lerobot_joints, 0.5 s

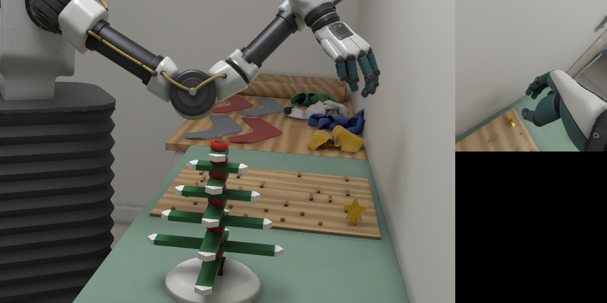R joints 53 30 85 -9 -107 71, 552 -530 309, 34 1 -94, 3 -100 0, 28, tips 15 26 124, 23 68 125, 6 68 125, -10 40 66, -22 39 59. Torso joints 304. Base. Camera -222 -1560 513, 41 87 -27, 91 -41 5
{"j1.pos": 52.9, "j2.pos": 30.3, "j3.pos": 85.1, "j4.pos": -9.4, "j5.pos": -107.0, "j6.pos": 71.0, "grip.pos": 29, "thumb_x.pos": 14.7, "thumb_y.pos": 25.6, "thumb_z.pos": 124.2, "index_x.pos": 23.5, "index_y.pos": 68.4, "index_z.pos": 125.4, "middle_x.pos": 6.1, "middle_y.pos": 68.1, "middle_z.pos": 125.2, "ring_x.pos": -10.1, "ring_y.pos": 40.4, "ring_z.pos": 65.8, "little_x.pos": -21.5, "little_y.pos": 39.4, "little_z.pos": 59.3, "t1.pos": 304.4, "forward.pos": 0.0, "left.pos": 0.0, "turn_left.pos": 0.0}

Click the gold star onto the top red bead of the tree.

{"j1.pos": 46.5, "j2.pos": 23.6, "j3.pos": 75.3, "j4.pos": -21.4, "j5.pos": -102.5, "j6.pos": 91.0, "grip.pos": 29, "thumb_x.pos": 14.7, "thumb_y.pos": 25.4, "thumb_z.pos": 124.8, "index_x.pos": 23.5, "index_y.pos": 68.6, "index_z.pos": 125.5, "middle_x.pos": 6.1, "middle_y.pos": 68.2, "middle_z.pos": 125.3, "ring_x.pos": -10.2, "ring_y.pos": 40.4, "ring_z.pos": 66.0, "little_x.pos": -21.2, "little_y.pos": 39.4, "little_z.pos": 59.3, "t1.pos": 304.3, "forward.pos": -0.2, "left.pos": -0.1, "turn_left.pos": 0.0}
